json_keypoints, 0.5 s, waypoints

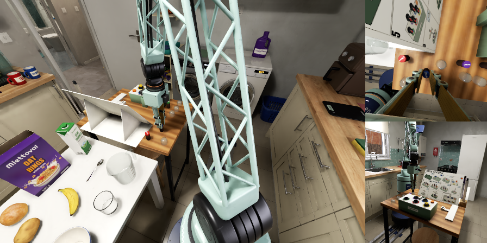R 566 -179 69, 0 1 -100, 42 -91 0, 24. Base. Camera 39 152 659, 52 -51 -69, -70 -71 0
{"arm": {"points": [565.5, -179.8, 188.7, 556.2, -159.1, 68.8, 575.0, -199.2, 68.6]}, "base": [0.0, 0.0, 0.000]}

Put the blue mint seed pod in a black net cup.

{"arm": {"points": [629.1, -197.4, 272.4, 620.7, -178.5, 152.4, 637.9, -215.2, 152.3]}}
